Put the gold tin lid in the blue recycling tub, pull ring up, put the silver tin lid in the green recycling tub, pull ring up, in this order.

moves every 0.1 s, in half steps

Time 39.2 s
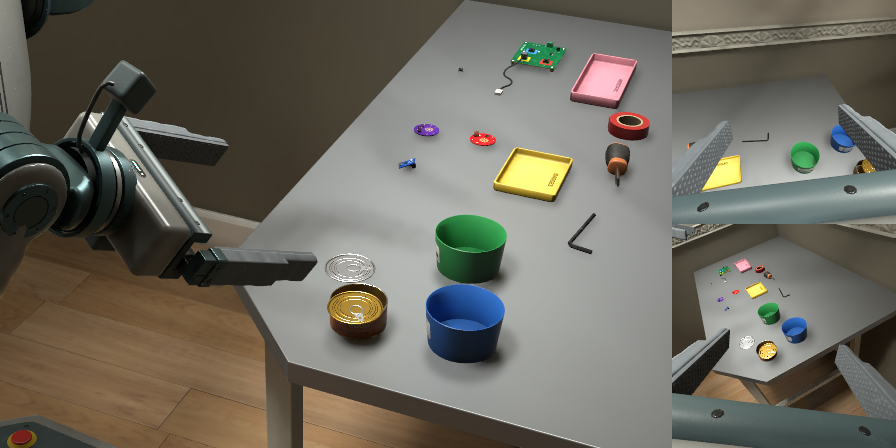C532 R487621453558547567557535426128e400658393 L527609583572546448448486416128e444606691

R497498499500500500490 L497498499
R500510509504502505500
R504528522510504511483
R510554544518508518500
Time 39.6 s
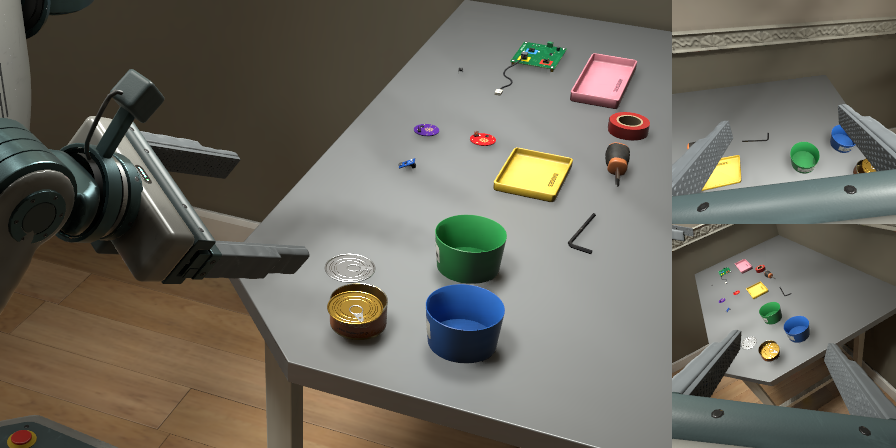C532 R488624455557547567555539426102e400659394 L527609583572546448448486416128e444606691

R516574561526512525483
R520588573531514532500
R522594576533514535483
R520596577531514536500
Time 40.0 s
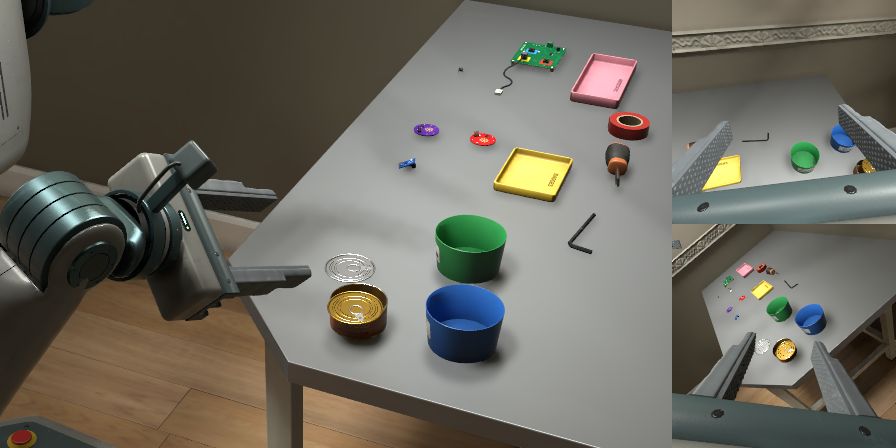C532 R492639467554545571540561431068e400670400 L527609583572546448448486416128e444606691

R521596579531514536485e504574558
R522598581531514536500
R522602583531512536483
R522606583528512535500
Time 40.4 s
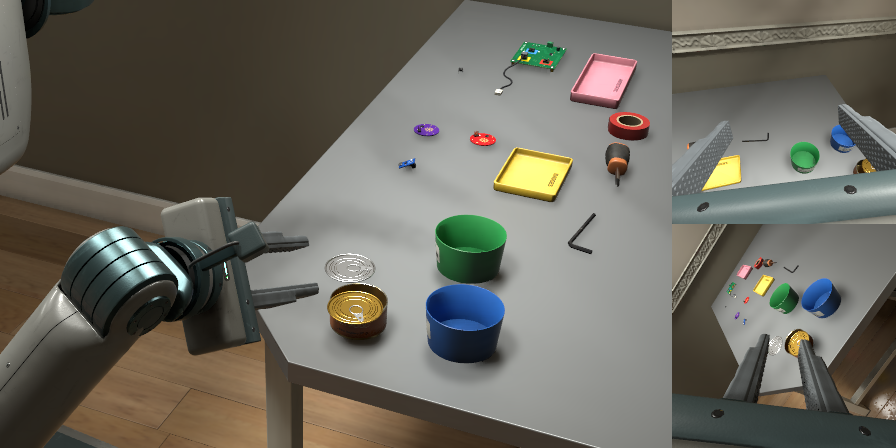C532 R495654478551543574523577440036e401682410 L527609583572546448448486416128e444606691

R522608583526512536488
R523606578527514538500
R523600574528514540500
R519590562527514538500
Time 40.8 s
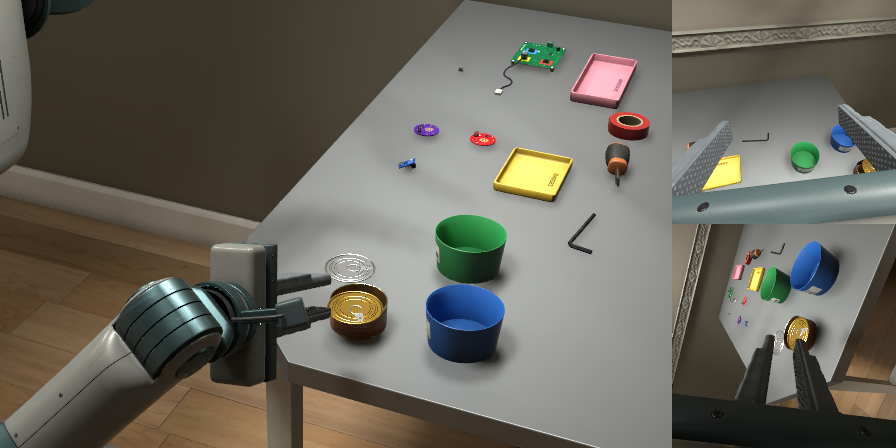C532 R500674493546541578497589455024e401692421 L527609583572546448448486416128e445606691

R516580552525512537500e500542560
R511558537519508529500
R505534520
hold
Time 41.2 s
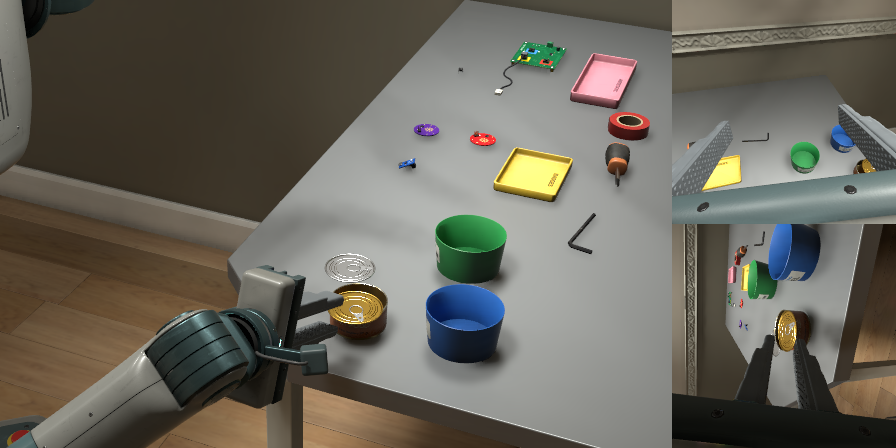C532 R502683499543540581482592464024e401698429 L527609583572546448448486416128e445606691

R498502501501502502500
hold
hold
R504518507
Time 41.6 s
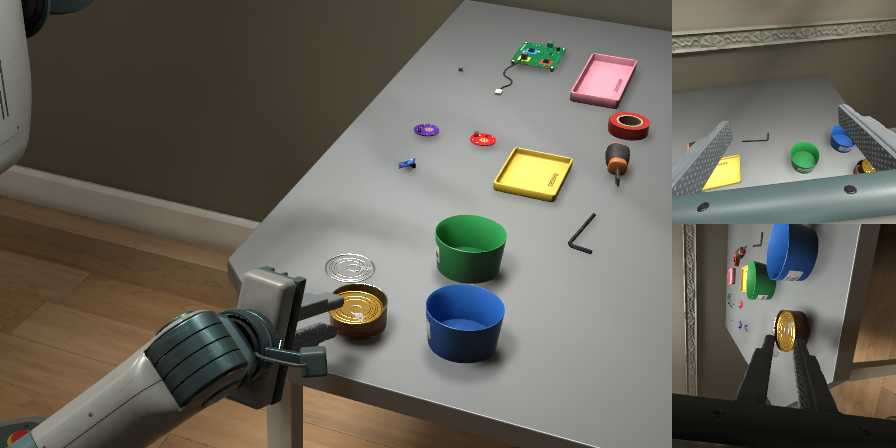C532 R502684500544540580481592465024e400698429 L527609583572546448448486416128e445606691

R508536516
R510542524
R510534526
R510520526
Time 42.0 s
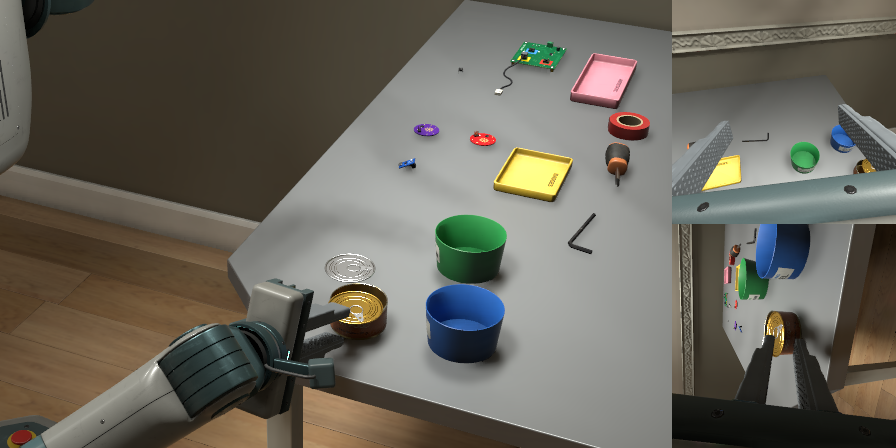C532 R504690503544540581481592465024e400700433 L527609583572546448448486416128e445606691

R512512525
R511504523
R511500523500500500495
R508494516
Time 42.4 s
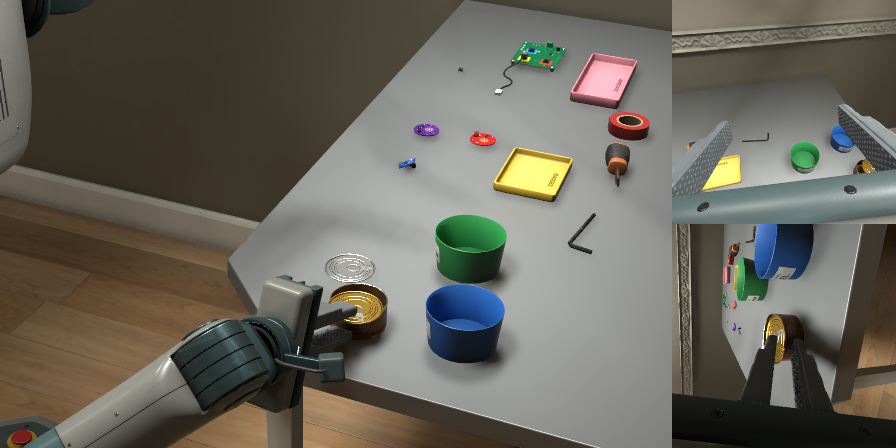C532 R506691507544540581481592465018e402701436 L527609583572546448448486416128e445606690

R504488509500500500496
R502484504
R500482504500500500496
R500482504
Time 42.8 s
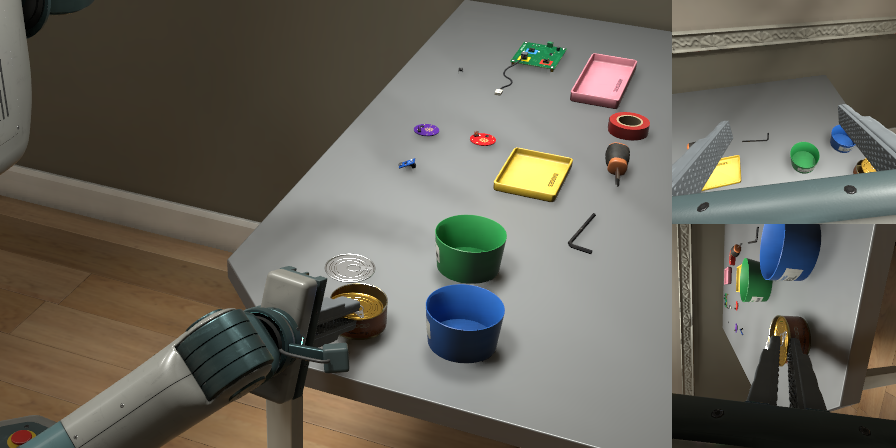C532 R507689509544540580481592465010e404700436 L527609583572546448448486416128e445606690

R500484504
hold
hold
R498496501
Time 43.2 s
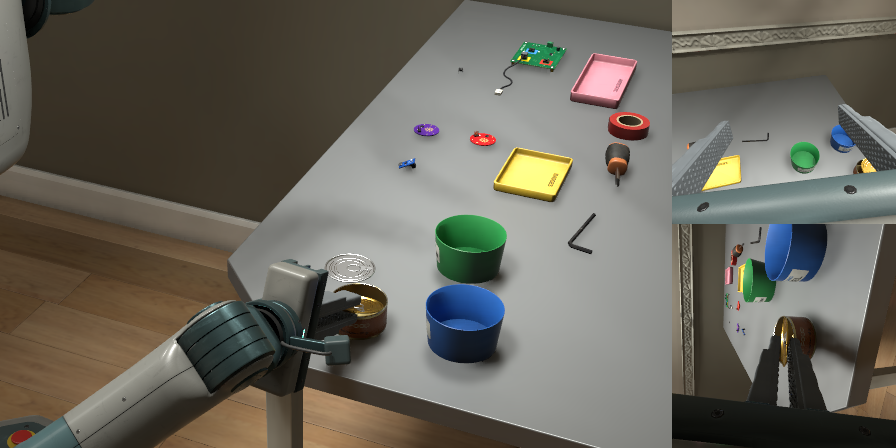C532 R508688509544540580481592465010e405700436 L527609583572546448448486416128e445606690

hold
hold
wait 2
R497498499
R495496498
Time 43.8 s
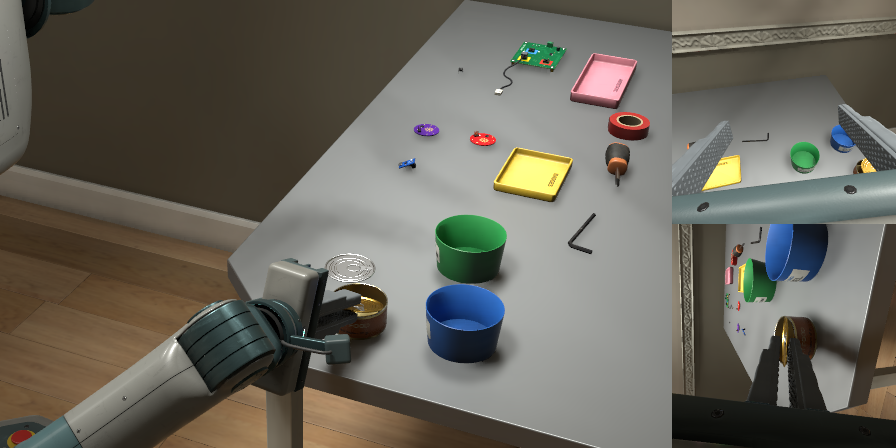C532 R508687509544540580481592465010e405700436 L527609583572546448448486416128e445606690

hold
hold
hold
R497498499502500499490
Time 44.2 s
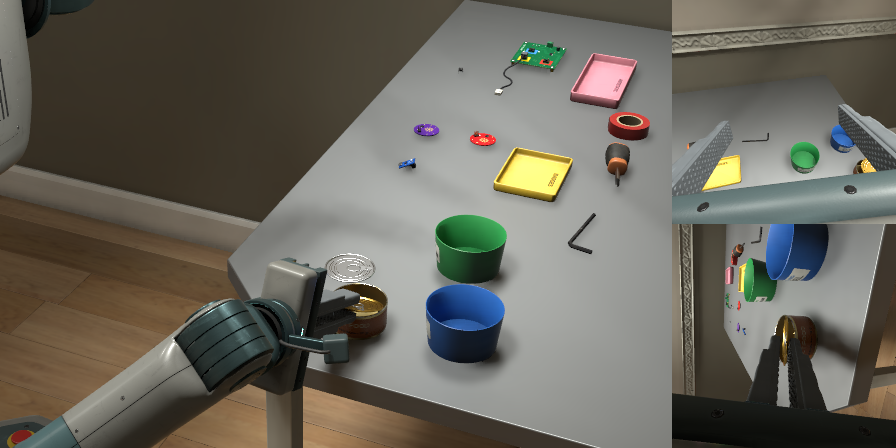C532 R507687509544540580481592465010e405700436 L527609583572546448448486416128e445606690

R497496499
R497494499
R497492499
R498490501
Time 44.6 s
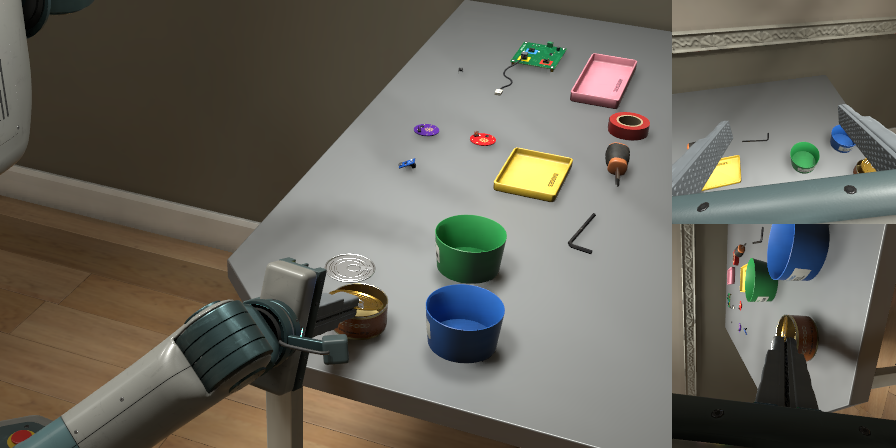C532 R507687509544539581481592465001e405700436 L527609583572546448448486416128e445606690

R498486501498500501500
R499468498495502503500
R498448496491506504500
R498420496486508509500
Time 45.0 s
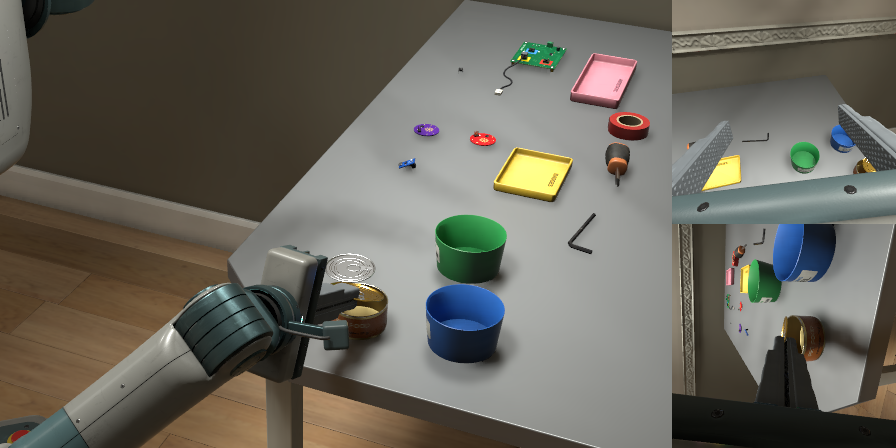C532 R507682509544542579479591464001e407697435 L527609583572546448448486416128e445606690

R502404495482510513500e575436481
R523404493478512515500
R549422492475514517500
R580452490475516517500
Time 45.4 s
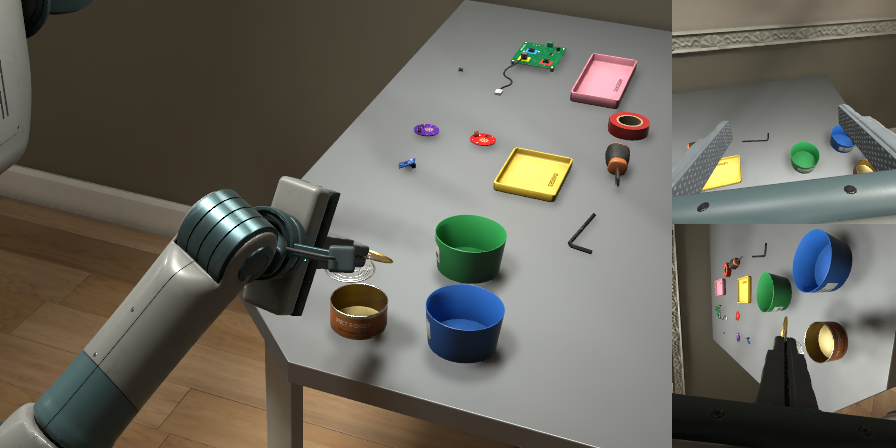C532 R509669508545552572471585456001e421685432 L527609583572546448448486416128e445606691

R601480488477516516500
R608512485477516516500
R604536485478516515500
R585552487479514512500 L496496500
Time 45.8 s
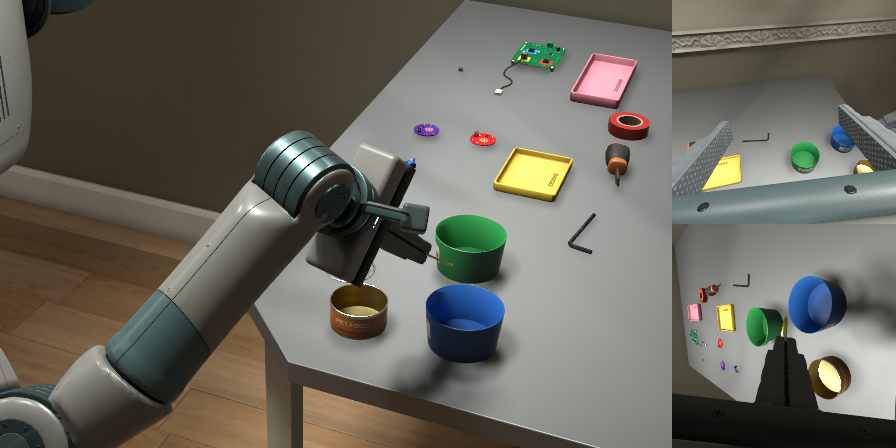C532 R528668506545568559457574448001e436672436 L527609583572546448448486416128e445606691

R564554489482512509500
R537540493
hold
hold
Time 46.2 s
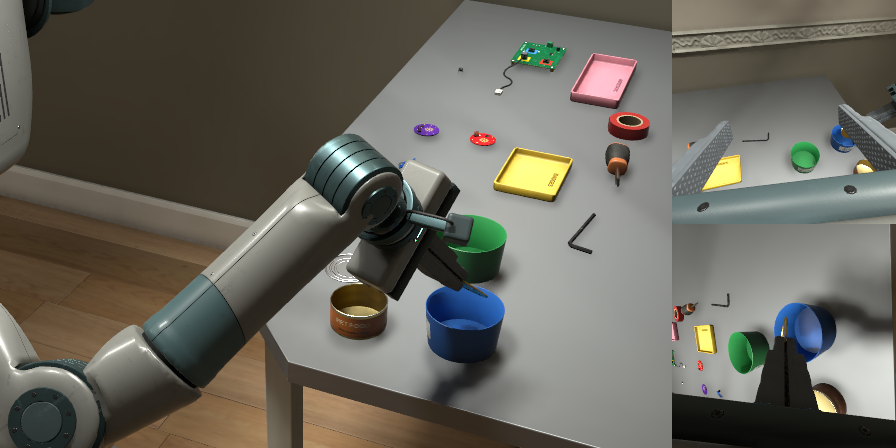C532 R537675505544574551451567444001e441668439 L527609583572546448448486416128e444606691

R499500498
R499498498500502500500
hold
R497498499
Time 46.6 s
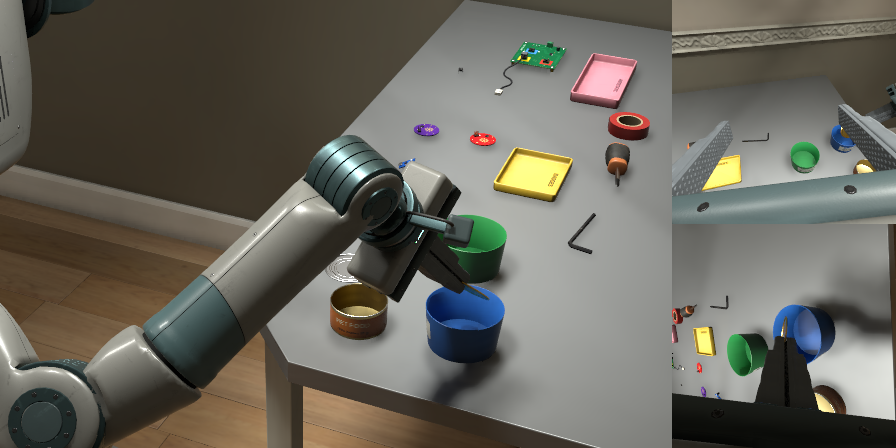C532 R537676505545574550451567445001e441668439 L527609583572546448448486416128e444606691

hold
R499508503
R504524505
R507540510
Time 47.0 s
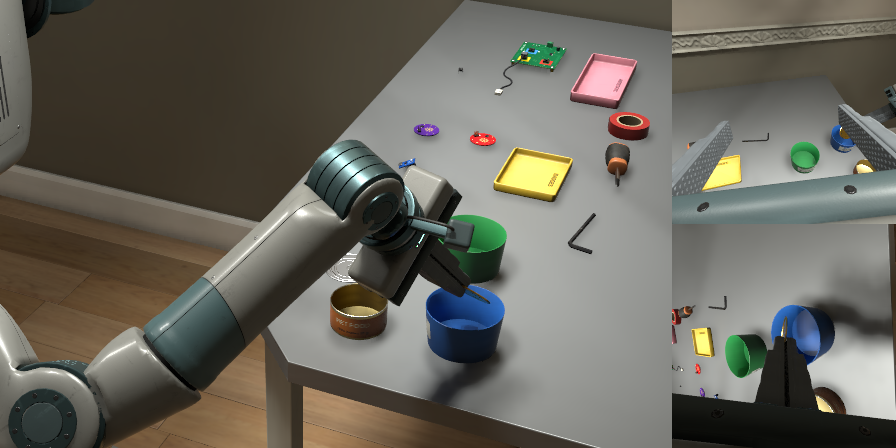C532 R538678505545574550451567445001e440669439 L527609583572546448448486416128e444606691

R509546509
R506544508
R505536506499500498500
R503528505
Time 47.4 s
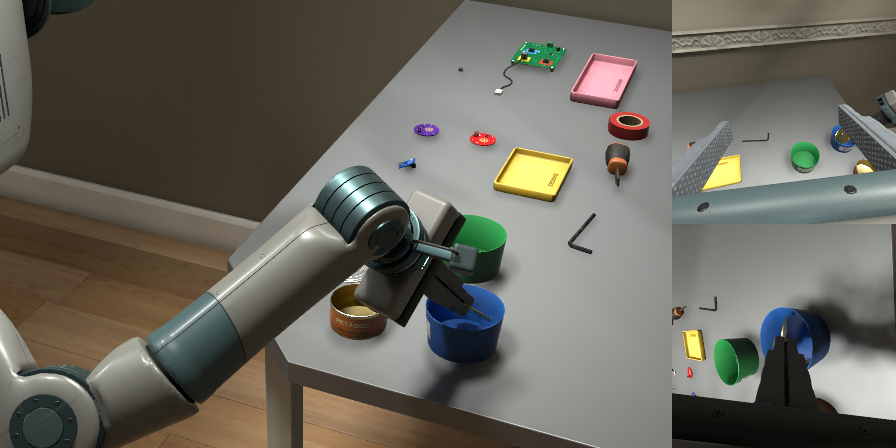C532 R539685507545574550451567445001e439672441 L527609583572546448448486416128e444606691

R502524504
R501520502
hold
R497504499500500500512
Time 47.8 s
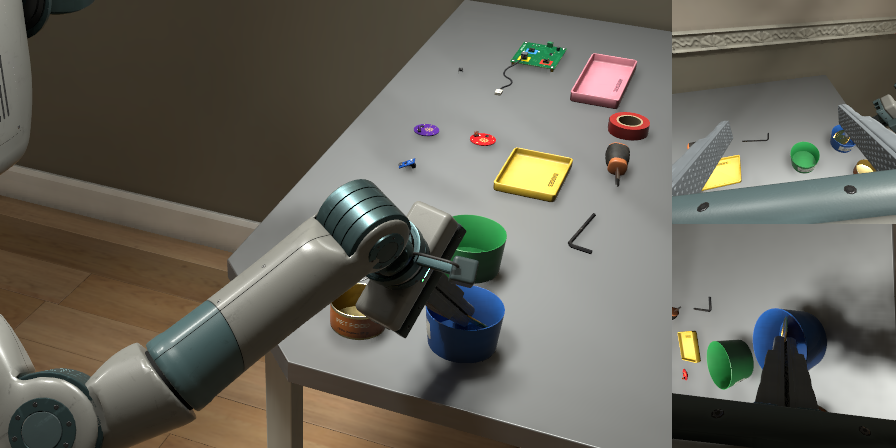C532 R540689507545574550451567445001e438674442 L527609583572546448448486416128e444606691

hold
hold
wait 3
R493490495
R488480488
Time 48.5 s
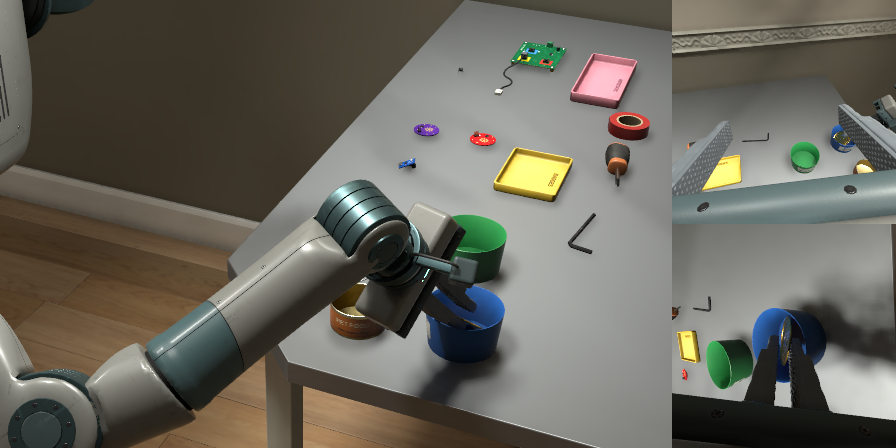C532 R539689507545574550451567445013e438674442 L527609583572546448448486416128e444606691

R485470483
R481462485499500498500e499494489
R470450501496496493500
R458444523495492485500
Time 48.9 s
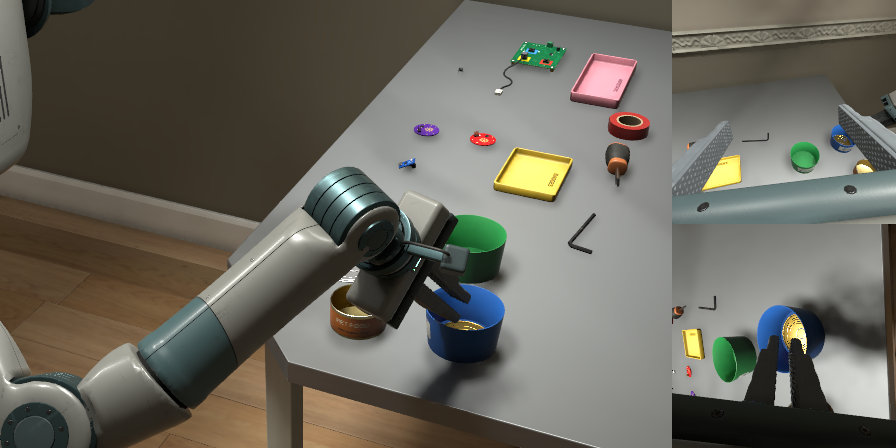C532 R537683505546574550452567444013e438673439 L527609583572546448448486416128e444606691

R449454550490488476500
R443470570487486469513
R438488588486484467500
R435500599484484468513
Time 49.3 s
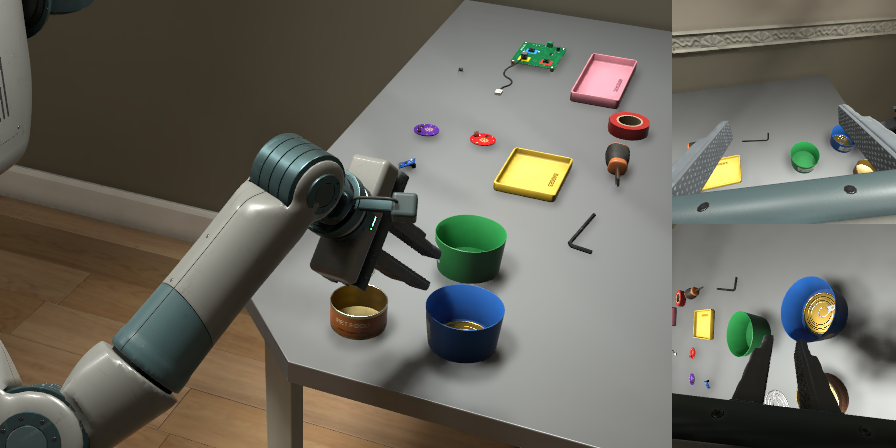C532 R528677515553569548467570436026e435677440 L527609583572546448448486416128e444606691

R433512604484486468500
R431518605483486466514
R433526604482486464500
R435532599481486465513
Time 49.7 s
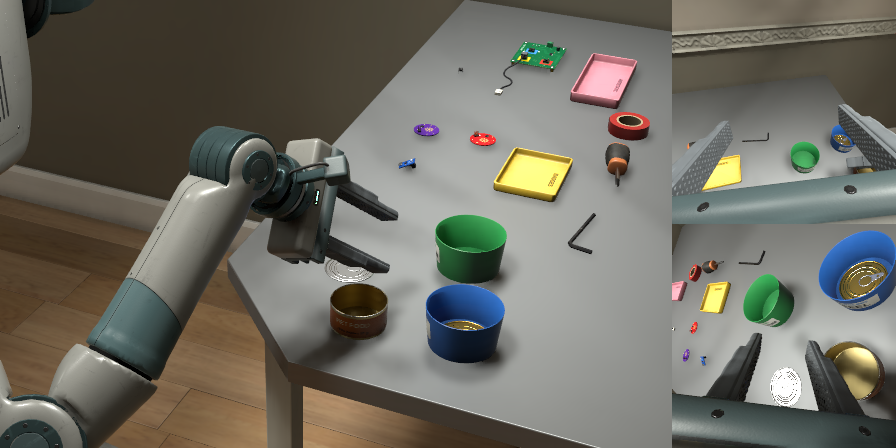C532 R517680533563563546486567427054e431685446 L527609583572546448448486416128e444606691

R442538586482488467500
R454536569478486468513
R470524544459468462500
R484512521434446452500
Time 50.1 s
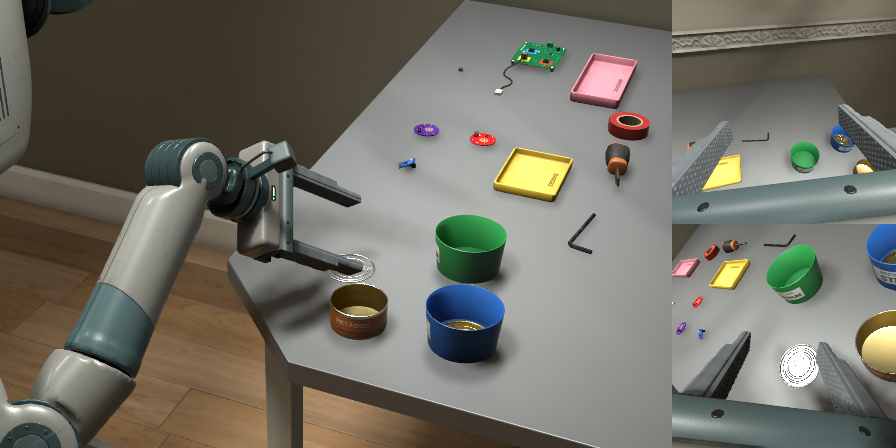C532 R510686545570557544502559420080e427691451 L527609583572546448448486416128e445606691

R494502505415430444500e562398421
R497500499411428445500e567382423
R496498497436448460500
R496498497465472479500
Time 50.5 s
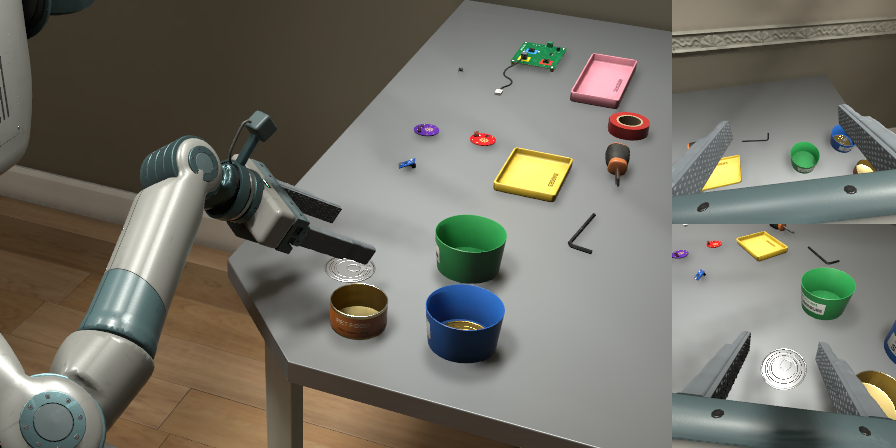C532 R509687546571555544549506413080e436675439 L527609583572546448448486416128e445606690

hold
R497498499
hold
hold
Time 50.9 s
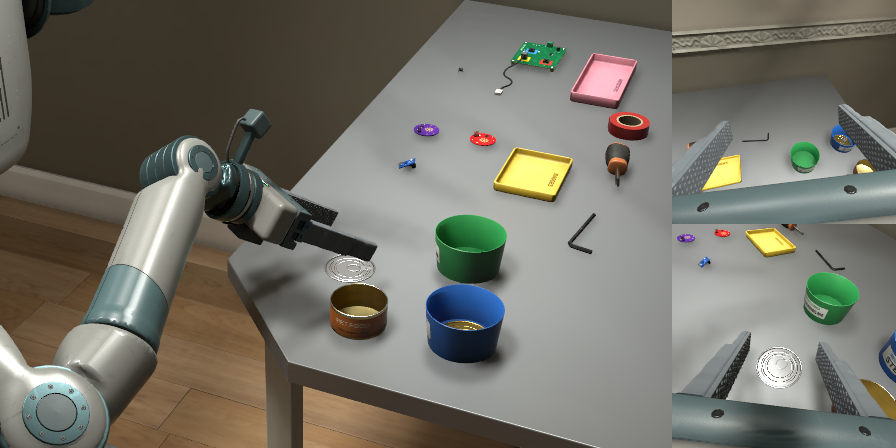C532 R508687546570556544553500415080e437673438 L527609583572546448448486416128e445606690

R504520503
R507542505
R507552505e488522508
R504544505e489518505
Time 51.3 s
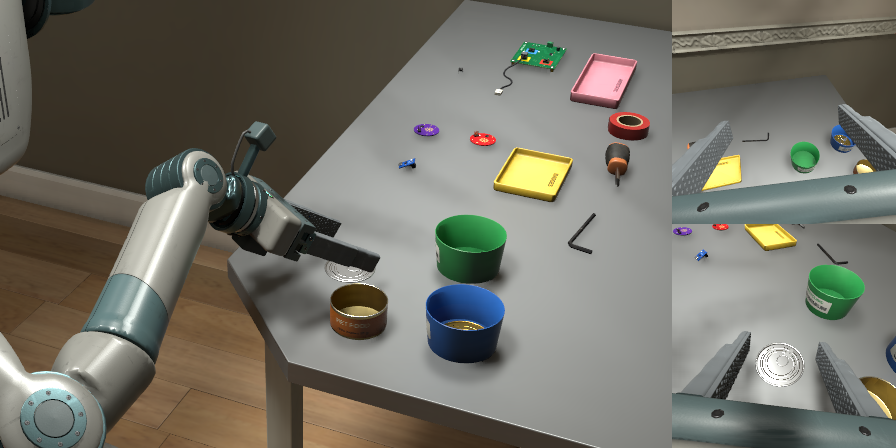C532 R510692547570556544553500415080e436675439 L527609583572546448448486416128e445606691

R503534501
R500526500
R497516499
R497508499
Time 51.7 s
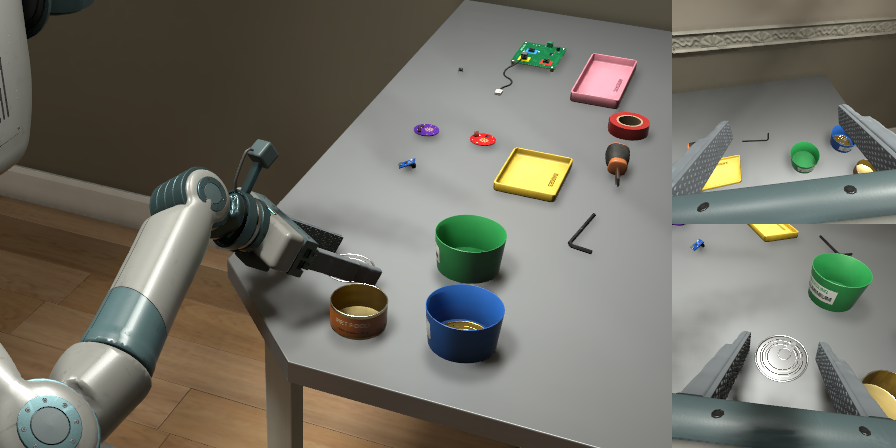C532 R510697547570556544553500415080e434677439 L527609583572546448448486416128e445606690

hold
hold
R497506499499500503474
hold
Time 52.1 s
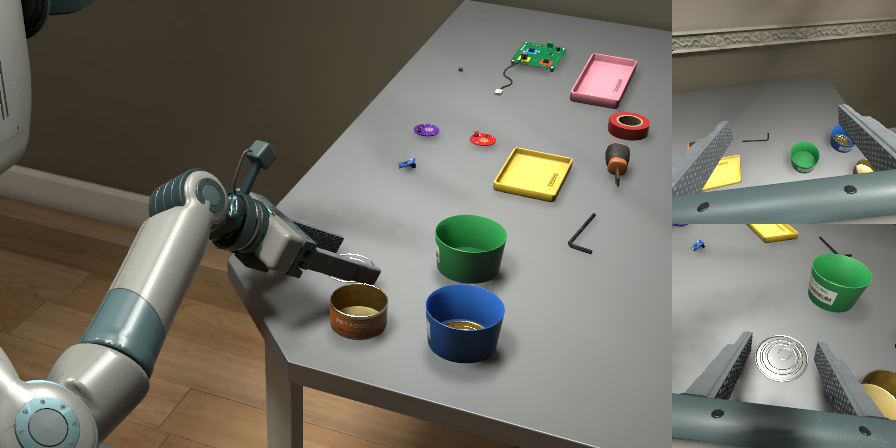C532 R510697547571555544553500415065e434678439 L527609583572546448448486416128e445606690

hold
hold
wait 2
R498486496499496503500
R496462493499494503500
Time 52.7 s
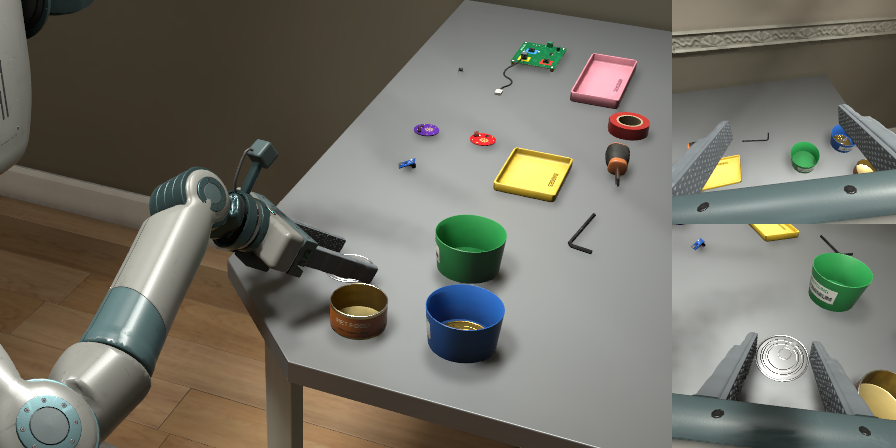C532 R510697547570556545554500416064e434677439 L527609583572546448448486416128e445606690

R498430477500484500500
R493414459500476500500
R494426427500472500500e496402395
R493448403500472500500e474402379
